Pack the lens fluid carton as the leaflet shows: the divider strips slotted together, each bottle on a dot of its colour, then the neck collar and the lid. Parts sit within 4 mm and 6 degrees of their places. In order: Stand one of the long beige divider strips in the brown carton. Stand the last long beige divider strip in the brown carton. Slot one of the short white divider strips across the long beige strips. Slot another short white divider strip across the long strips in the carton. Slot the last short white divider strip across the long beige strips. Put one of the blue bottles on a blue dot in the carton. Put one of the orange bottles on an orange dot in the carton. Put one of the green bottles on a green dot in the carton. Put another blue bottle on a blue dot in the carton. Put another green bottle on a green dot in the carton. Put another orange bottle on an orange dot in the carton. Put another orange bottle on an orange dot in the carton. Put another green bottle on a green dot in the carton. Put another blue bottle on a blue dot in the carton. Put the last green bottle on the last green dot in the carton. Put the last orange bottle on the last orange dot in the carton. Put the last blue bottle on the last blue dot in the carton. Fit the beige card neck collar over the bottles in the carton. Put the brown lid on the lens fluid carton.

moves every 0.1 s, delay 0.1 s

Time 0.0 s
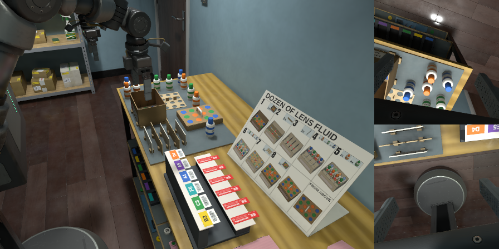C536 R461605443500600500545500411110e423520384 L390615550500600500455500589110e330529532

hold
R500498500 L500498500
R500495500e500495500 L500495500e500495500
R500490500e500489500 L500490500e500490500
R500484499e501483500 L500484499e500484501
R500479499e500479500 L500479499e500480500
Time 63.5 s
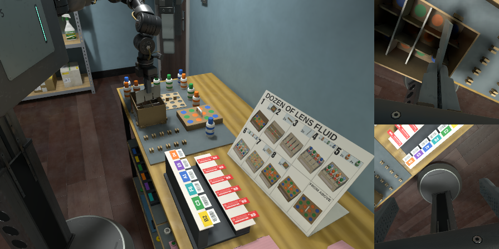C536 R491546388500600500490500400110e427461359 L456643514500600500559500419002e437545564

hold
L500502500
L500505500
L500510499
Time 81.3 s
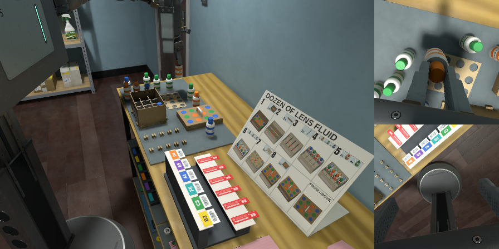C536 R490546388500600500490500400110e427461359 L488633578516599506536500407021e421542572

L474491435
L474498435
L474500436
L474500435
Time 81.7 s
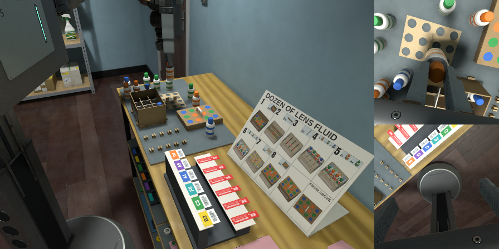C536 R491546388500600500490500400110e427461359 L477628554515599506536500407021e415541574

L474501436e525499492
L478506444e530498489
L483512456e529502488
L489515474
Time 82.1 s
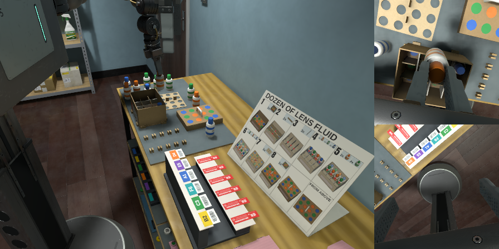C536 R491546388500600500490500400110e427461359 L467628530515599506536500407021e423541571

L494514488
L498509497
hold
hold
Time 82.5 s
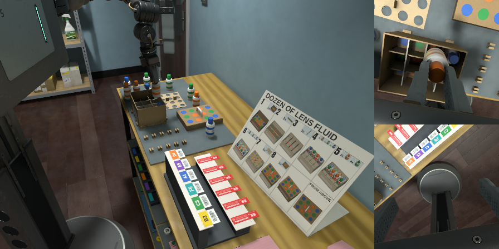C536 R491546388500600500490500400110e427461359 L464633523514599506536500407021e428543569

hold
hold
hold
L500502500
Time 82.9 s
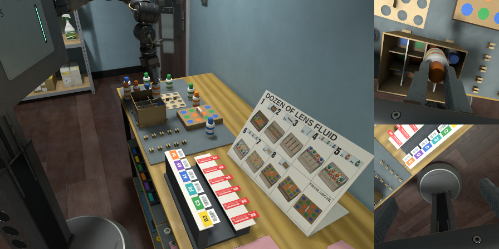C536 R491546388500600500490500400110e427461359 L464634523515599505536500407021e428543569

L500507500
L500517500
L500526499
L500532500
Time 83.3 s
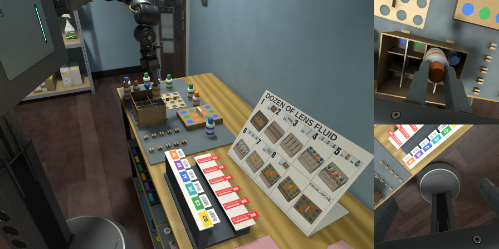C536 R491546388500600500490500400110e427461359 L464637523514599505536500407021e429545569

L500533500
L500533500
L499533500
L499529500
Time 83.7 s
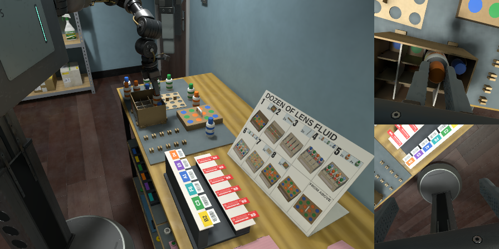C536 R491546388500600500490500400110e427461359 L464650523514599506536500407021e431550567

L500524500e506509495
L500515500
L500508500500500500514
L499503499500500500505
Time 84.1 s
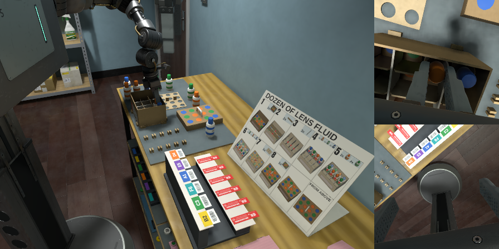C536 R491546388500600500490500400110e427461359 L464660523514599506536500407021e433555565

hold
hold
hold
hold
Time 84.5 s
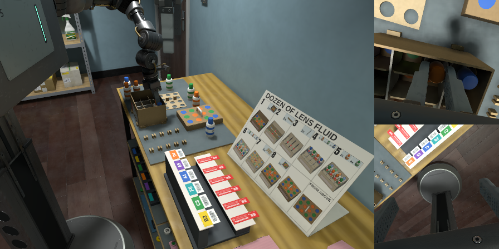C536 R491546388500600500490500400110e427461359 L464661523515599506536500407021e434555565

hold
hold
L500491500
L500482500
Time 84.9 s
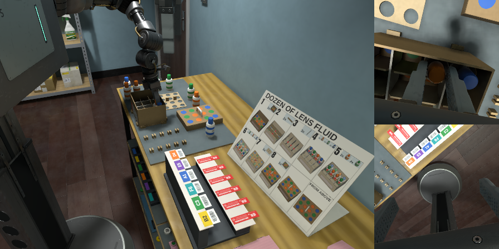C536 R491546388500600500490500400110e427461359 L464661523514599506536500407026e434555565

L502470501
L505464505
L515470516500500501500
L525483527499500503518
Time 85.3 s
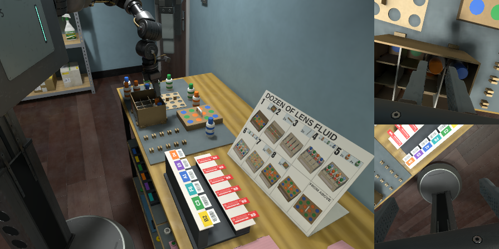C536 R491546388500600500490500400110e427461359 L466649524515599505536500407026e431550567

L536494539499500505500
L543499547498500505500
L547500550498500505500
L547500550498500504500e524498488
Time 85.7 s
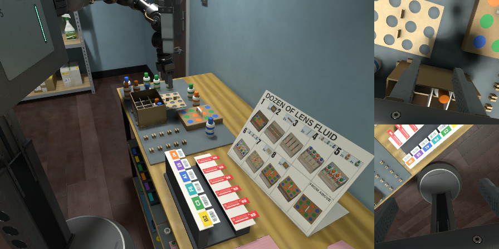C536 R491546388500600500490500400110e427461359 L480646540508600503536500407044e430547568

L547499549498500504500e532497482
L545500548499500504500
L539506542499500504500
L530512533500500503500
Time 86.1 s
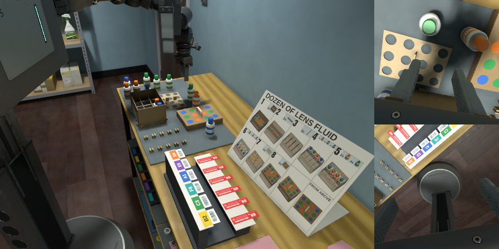C536 R491546388500600500490500400110e427461359 L499646558502600500536499407044e441547561

L518515519
L508513509
L501508502
L499503501
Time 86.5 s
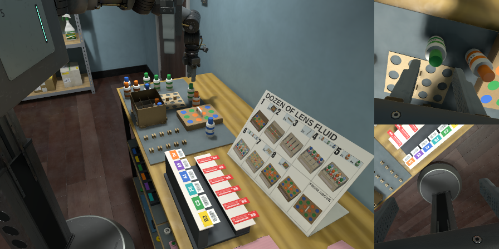C536 R491546388500600500490500400110e427461359 L505652565500600500536500407044e452552552

hold
hold
hold
L500505500500500500490
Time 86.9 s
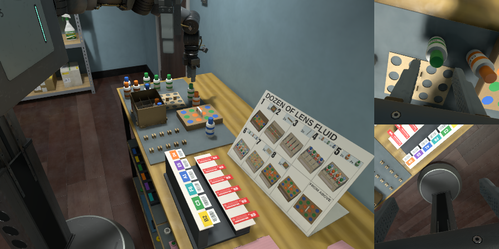C536 R491546388500600500490500400110e427461359 L505652565500600500536500407044e452553551

L500510500
L500518499
L500523499
L500521499
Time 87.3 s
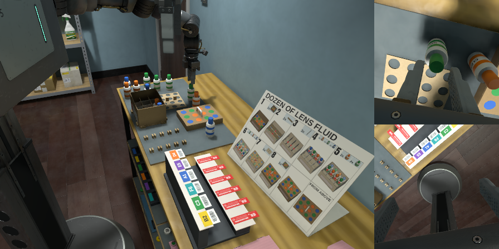C536 R491546388500600500490500400110e427461359 L505657565500600500536500407034e453555550

L500513501
L500505500
hold
hold
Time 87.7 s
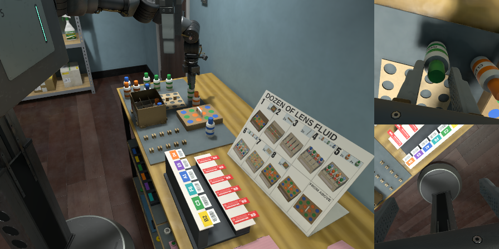C536 R491546388500600500490500400110e427461359 L505662565500600500536500407034e455560547

L500499500500500500466
hold
hold
hold
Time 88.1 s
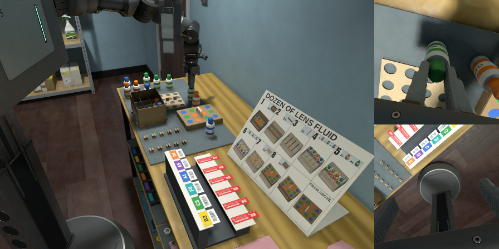C536 R491546388500600500490500400110e427461359 L505662565500600500536500407021e455560547

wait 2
L500492500
L498482498
L491463493
L480448485
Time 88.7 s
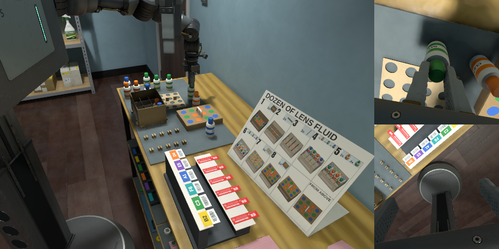C536 R491546388500600500490500400110e427461359 L505659565500600500536500407021e454557549

L466438474
L454439466
L447450460
L444465458
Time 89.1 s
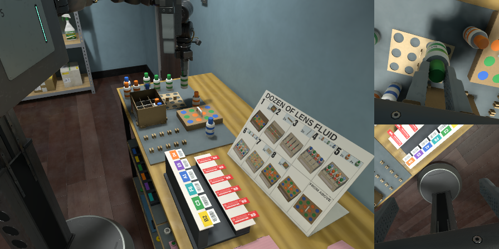C536 R491546388500600500490500400110e427461359 L493637557501600501536500407021e438543564

L443481457
L445493459
L452504464
L461511471
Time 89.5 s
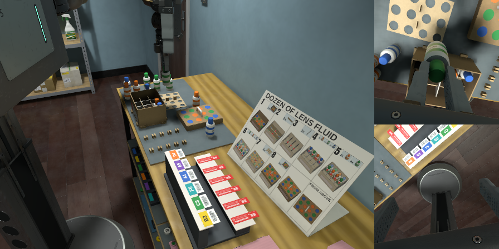C536 R491546388500600500490500400110e427461359 L471628541501600501536500407021e423541572

L474515481
L488514491
L497509497
hold
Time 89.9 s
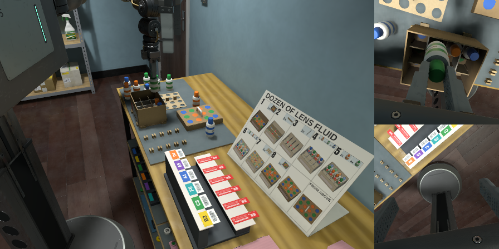C536 R491546388500600500490500400110e427461359 L460632533500600500536500407021e420543573

hold
hold
hold
hold
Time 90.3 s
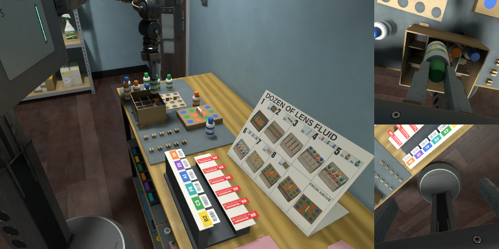C536 R491546388500600500490500400110e427461359 L460633533500600500536500407021e420543572

L499503500
L499508500
L499517499
L500525499
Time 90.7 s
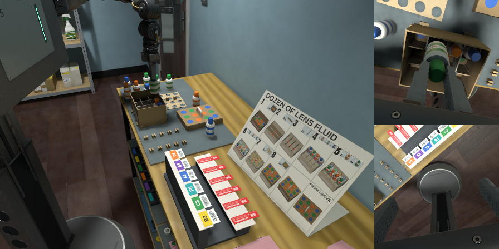C536 R491546388500600500490500400110e427461359 L460635533500600500536500407021e421544572

L500532499
L500534500
L500535500e510511495
L500534500e510510495
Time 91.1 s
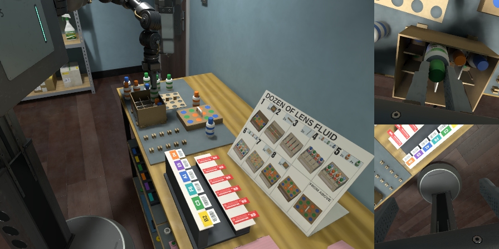C536 R491546388500600500490500400110e427461359 L460646533500600500536500407021e424547571

L500530500e510509495
L499524500
L499515500
L499507500500500500515
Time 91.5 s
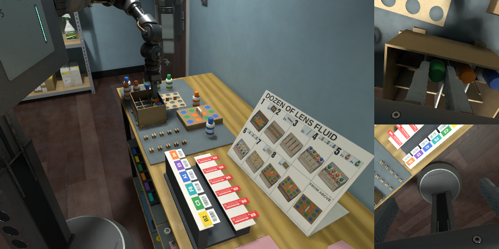C536 R491546388500600500490500400110e427462359 L460659533500600500536500407021e428551569

L500503500500500500505
hold
hold
hold
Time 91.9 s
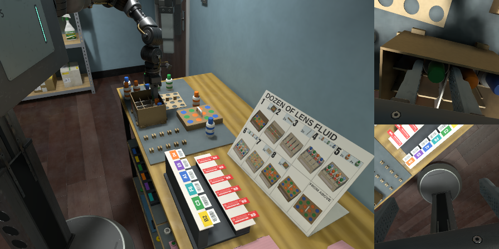C536 R491546388500600500490500400110e427462359 L460661533500600500536500407030e428552568

hold
hold
hold
L499491500
L499481500
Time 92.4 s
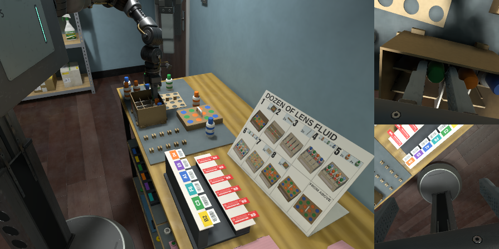C536 R491546388500600500490500400110e427462359 L460661533500600500536500407026e428552568

L499469502
L497464506500499500500
L490471520500495500500
L482484535500491500518
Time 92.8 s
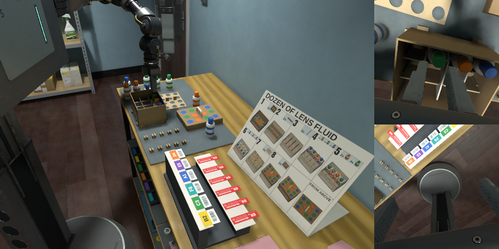C536 R491546388500600500490500400110e427462359 L459649534500600500537500407026e424548571

L475495550500487501500
L472500558500486500500
L474506553500487500500
L479511542500489500500
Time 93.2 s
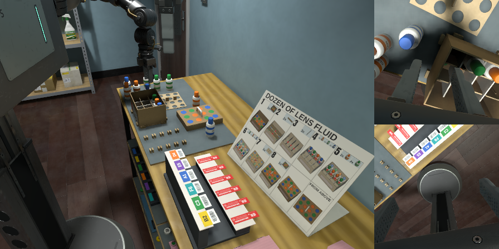C536 R491546388500600500490500400110e427462359 L450647554500600500552500415044e407545576

L488514524
L495513510501497500500
L499508502
hold
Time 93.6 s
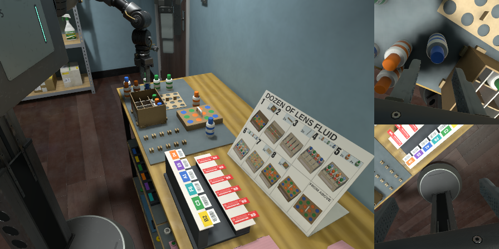C536 R491546388500600500490500400110e427462359 L446652563500600500559500419044e400544578

hold
hold
hold
L501504500500500500490
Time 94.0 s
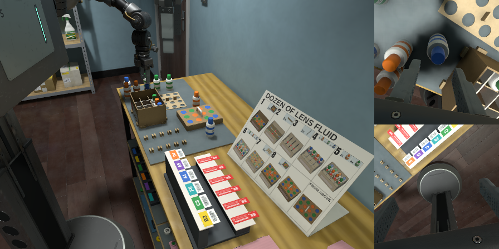C536 R491546388500600500490500400110e427462359 L446652563500600500559500419044e400544578

L501510500
L501518499
L500523500
L499520500
